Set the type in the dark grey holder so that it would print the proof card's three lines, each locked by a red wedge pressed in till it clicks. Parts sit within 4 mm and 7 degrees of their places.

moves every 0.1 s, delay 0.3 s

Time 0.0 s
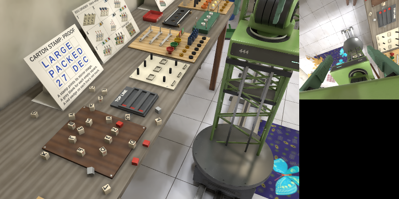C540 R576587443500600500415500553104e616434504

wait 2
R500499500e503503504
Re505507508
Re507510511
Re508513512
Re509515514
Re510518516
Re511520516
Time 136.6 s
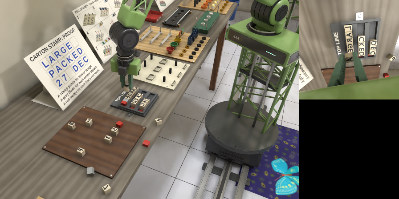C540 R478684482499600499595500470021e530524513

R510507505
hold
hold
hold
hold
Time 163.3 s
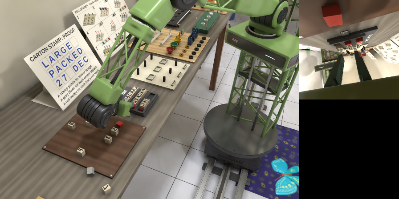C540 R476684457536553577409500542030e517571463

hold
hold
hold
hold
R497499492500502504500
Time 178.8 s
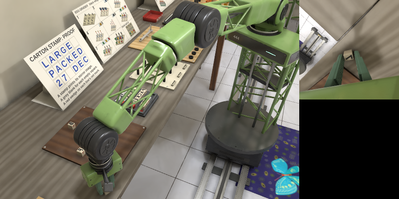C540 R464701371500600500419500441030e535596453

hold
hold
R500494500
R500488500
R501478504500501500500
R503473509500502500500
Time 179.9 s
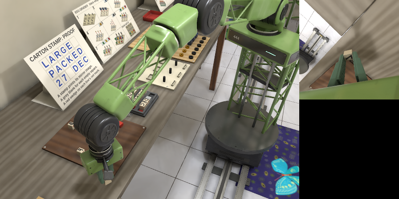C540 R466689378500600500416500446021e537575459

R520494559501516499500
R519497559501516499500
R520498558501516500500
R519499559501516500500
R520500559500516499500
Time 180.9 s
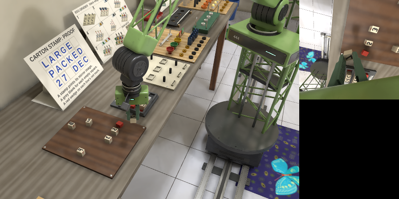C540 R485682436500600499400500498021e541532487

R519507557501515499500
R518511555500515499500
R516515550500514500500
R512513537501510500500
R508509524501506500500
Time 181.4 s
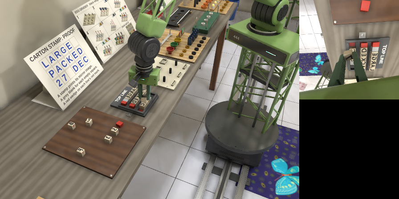C540 R495685470500600500404500529021e540520504

R504505511
R501502503500501500500
hold
hold
hold
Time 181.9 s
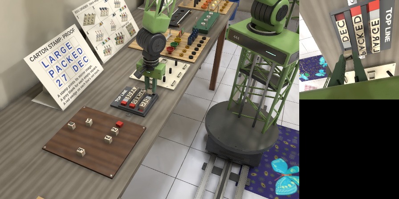C540 R500690485500600500409500542021e537520508

R500502500
R500504500
R499509499
R499512499
R499514499
R500513499
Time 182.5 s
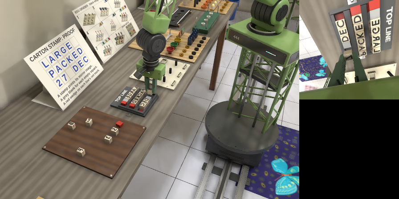C540 R500691484500600500409500542021e536521508

R500509499
R500505499
R500502500
hold
hold
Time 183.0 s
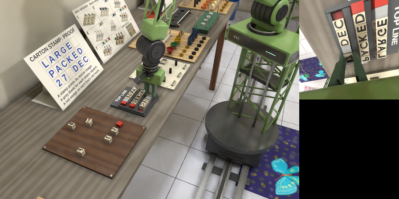C540 R500697484500600500409500542021e533526506

hold
R500500500500500500510
R500500500500500500509
hold
hold
hold
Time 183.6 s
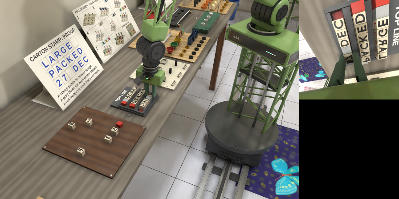C540 R500698484500600500409500542022e533526505

hold
R500495500
R499488500500501500500
R495479497500503500500
R488475492500507500500
R475478484500516500500
R462485476500525500500
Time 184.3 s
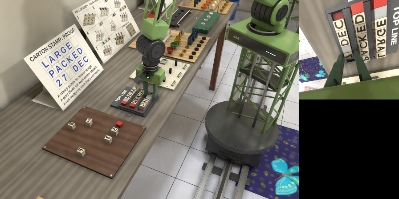C540 R499694484500600500410500543030e535523507

R451492469500531499500
R446495466500534500500
R444498465500535500500
R444500465500536500500
R444502464500536501500
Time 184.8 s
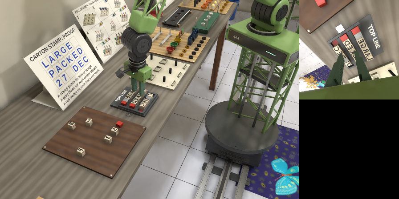C540 R481685472501600500434500575030e532526505

R444505465500535501500
R447508466499534501500
R450511469499531501500
R463510477500524501500
R476508485500515501500
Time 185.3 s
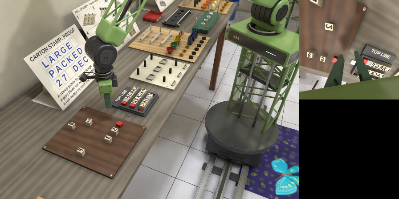C540 R455685455501600501487499599030e523542500

R488504493499507501500
R496502497
hold
hold
R500500500500500500500
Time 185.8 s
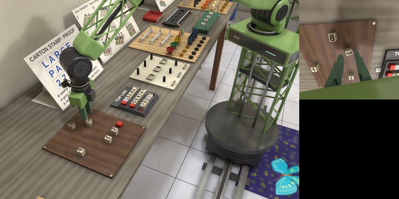C540 R437690444500600500525500597030e515558495

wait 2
R500505501
R500509501
R500516500
R500518500
R500516500
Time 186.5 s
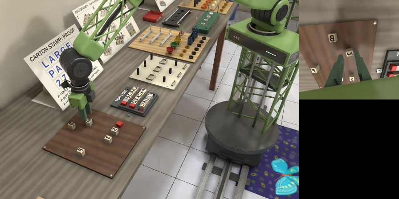C540 R438692444500600500525500597030e515559495

R500511500
R500506500
hold
hold
R500500500500500500481
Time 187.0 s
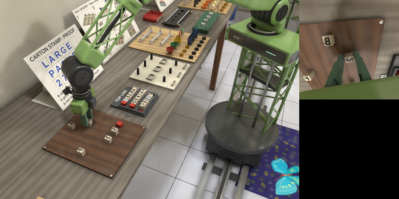C540 R438699444500600500525500597030e513564493

R500500500
hold
hold
hold
hold
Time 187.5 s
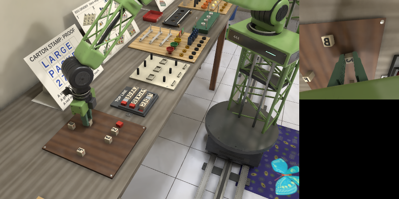C540 R438699444500600500525500597021e513564493

R500495500
R500488500
R503478502500502500500
R508473505500506500500
R520472513500515500500
R532476522501525500500
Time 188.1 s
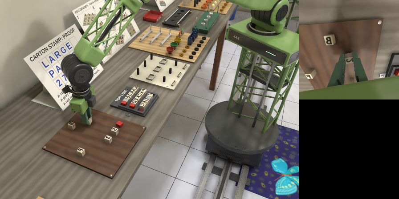C540 R438694444500600500526500597021e515560494

R542483529501532500500
R547489532500537499500
R550494534500539499500
R551497535500540499500
R551499535501540499500
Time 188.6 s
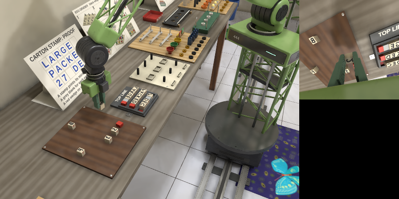C540 R455683456500600500567500574021e524539501

R551500535501539499500
R551503534501539499500
R550506534500539500500
R547511532500537500500
R542515529500533499500
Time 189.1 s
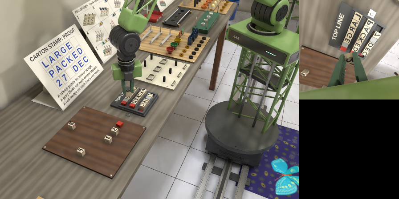C540 R482683475500600500599500510021e534522508

R531515521501524499500
R519512514501515499500
R510506506500507500500
R503502502500503500500
R500500500
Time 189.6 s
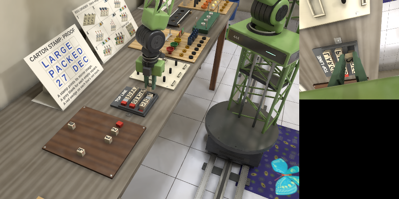C540 R501689488500600500592500460021e537519511

hold
hold
hold
R500502500
R500505500
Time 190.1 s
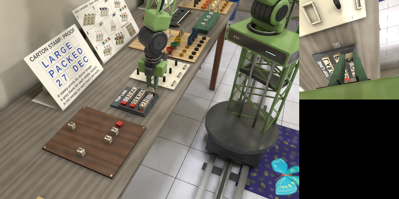C540 R502690489500600500590500457021e537519511

R499509499
R499512499
R499513499
R500513499
R500510499
R500506499
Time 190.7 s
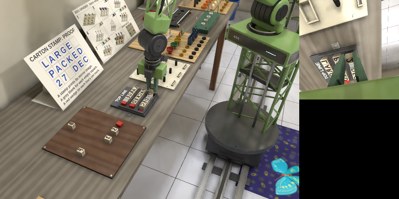C540 R502693488500600500590500457021e535522509

R500502500
hold
hold
R500500500500500500510
R500500500500500500509
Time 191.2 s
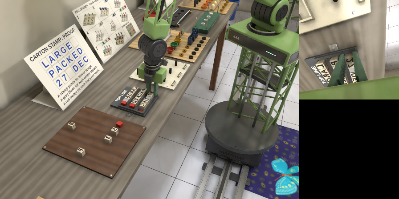C540 R502698488500600500590500457021e532525508

hold
hold
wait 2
R500495500
R499489500
R498480498
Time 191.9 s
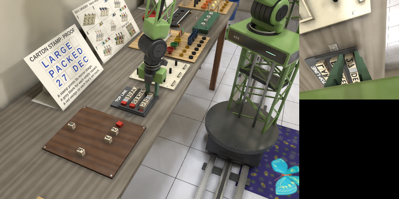C540 R502698488500600500590500457030e532525508

R495476493501500499500
R489479484503501496500
R482485473505502494500
R474491463507503493500
R471493458508503493500
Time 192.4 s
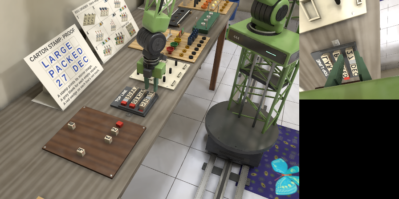C540 R499688485502600502590499457030e537520509

R468497457509503493500
R468499456510504494500
R469501455511504495500
R469504456511504495500
R470508459511504496500
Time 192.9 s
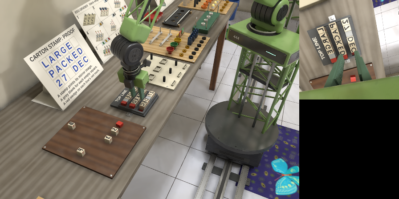C540 R486685466514598515587495452030e534529499

R472513463510504497500
R480513472508503498500
R488510482505502499500
R494506493
R498503498
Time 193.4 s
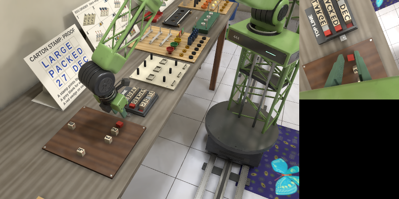C540 R471688444523592532583498445030e526555482

R500501500500500500500
hold
hold
hold
hold
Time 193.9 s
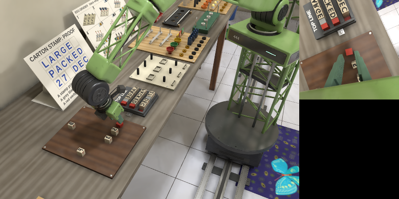C540 R468690441524591535582500443030e524564478

R500504500
R500509500
R499515500
R499518500500501500500
R500517500
R500512500
R500505500
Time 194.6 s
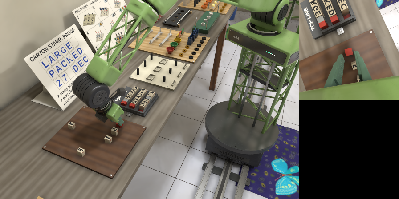C540 R468694441524591535582500443030e523568477

hold
R500500500500500500481
hold
hold
hold
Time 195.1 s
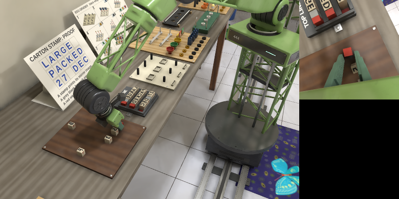C540 R468699441524591534582500443030e522570477

hold
hold
R500494500
R500487500500499500500
R501478501500496498500
R503475503499492496500
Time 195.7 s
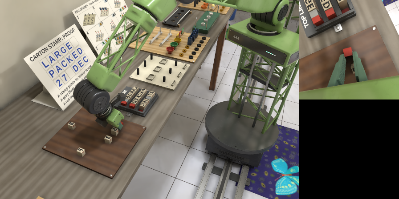C540 R468699441524591535582500443021e523569477

R505477506498482490500
R508483508498471484500
R509491509497466480500
R510494510496465479500
R510494511496464478500
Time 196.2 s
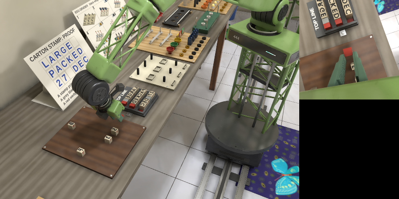C540 R470687443526589538591490460021e525563478

R511495510496465477500
R510496509495466475500
R510495510494467474500
R510496510494467474500
R510496510494468473500
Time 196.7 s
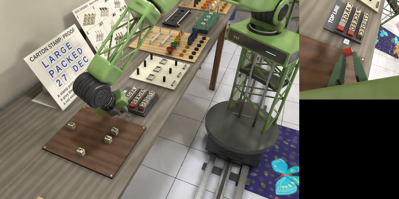C540 R475684448532580551585452523021e526565476

R509496511494469472500
R509496511493470471500
R510496510493471470500
R510497510493472469500
R510499511493473468500
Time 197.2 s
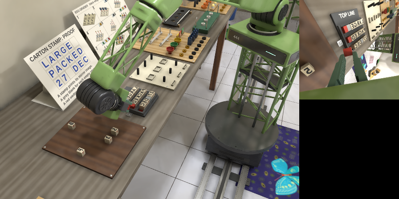C540 R480682453535571562533429562021e526567474

R510499511493474467500
R510501510492475466500
R510503510492475465500
R510507511492476464500
R510510510492478464500
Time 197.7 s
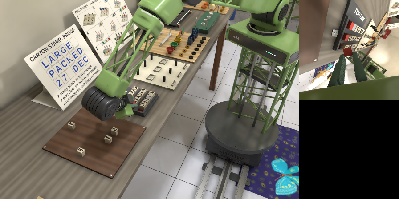C540 R485681459538556573451445568021e526571472

R508510508494484472500
R505507505496490482500
R502504502498495491500
hold
hold
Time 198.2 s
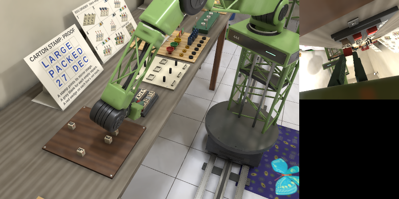C540 R490685464539543581411495545021e526577469

hold
hold
R500501500
R500503500
R500507500
R500509501
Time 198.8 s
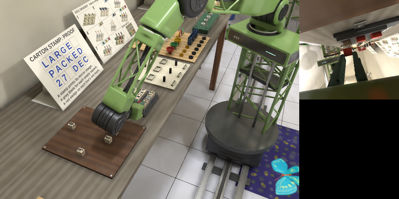C540 R490686464539542582409500543021e526578468

R501509501
R501509501
R500509501
R500508501
R500506500
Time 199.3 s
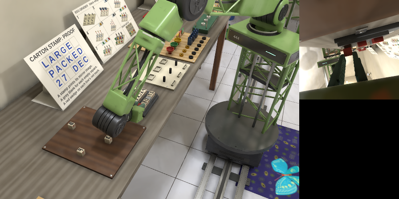C540 R491690465539542582410500543021e525581468

R500504500
R500502500
hold
hold
R500503500
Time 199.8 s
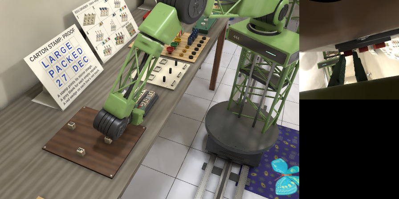C540 R491693465539542582410500543021e525583467

R500506500
R500507500
R500509500
hold
hold
R500506500
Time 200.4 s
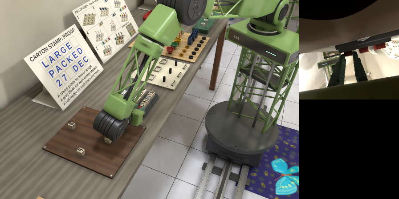C540 R491693465539541582410500543021e525584467

R500503500
R500501500
R500499500
hold
hold
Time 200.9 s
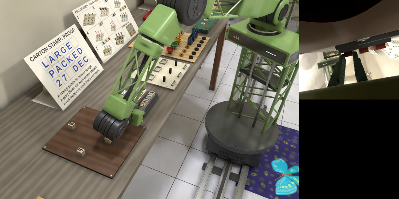C540 R491693465539542582410500543021e525584467

R500498499
hold
hold
R500499499500500499510
R500499499500500499509
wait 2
R500501501
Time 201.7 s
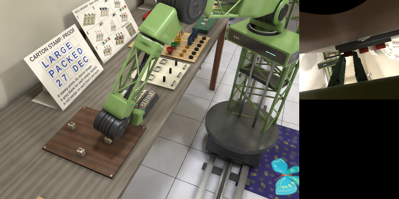C540 R491693465538542582410500543025e525583467

hold
hold
hold
R500495500
R500488500
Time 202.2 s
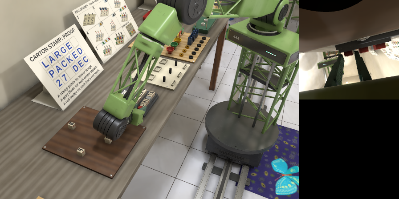C540 R491693465539542582410500543030e525583467

R500478500499500500500
R500472501497500501500
R500472505490500502500
R500477510483500502500
R499482514477501504500
R499486515473502507500
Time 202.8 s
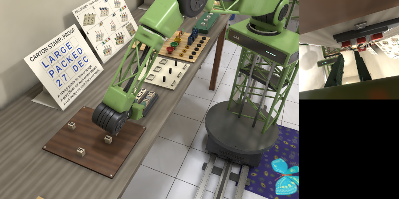C540 R491685465538544581409500543030e526576469

R498487516471502509500
R498488516471501511500
R498488516471502513500
R498486517472503515500
R497486517474503517500
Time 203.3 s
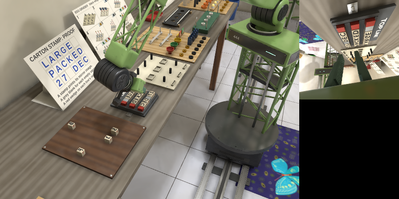C540 R490675473532579551409511541030e532537492

R497487516477503518500
R497489513483503516500
R497492509488502511500
R498497504494501506500
hold
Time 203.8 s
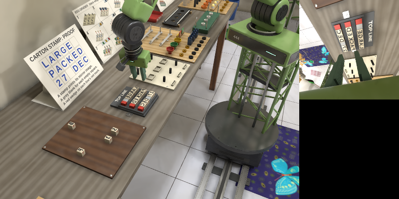C540 R489670481510599511409505541030e540515512

hold
hold
hold
hold
hold
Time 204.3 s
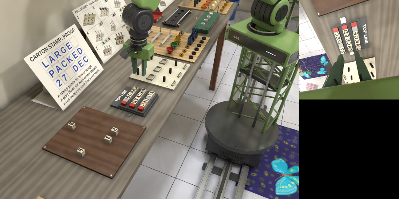C540 R488667483500600500409500542030e544509517

hold
hold
hold
hold
hold
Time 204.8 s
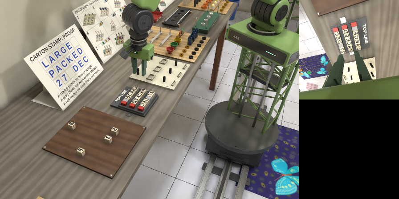C540 R488667484500600500409500542030e544509517

hold
hold
hold
hold
hold
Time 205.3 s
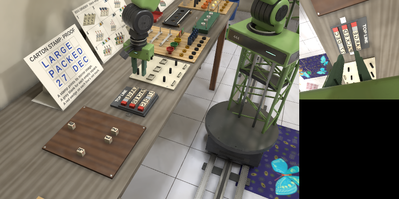C540 R488667484500600500409500542030e544509517

done
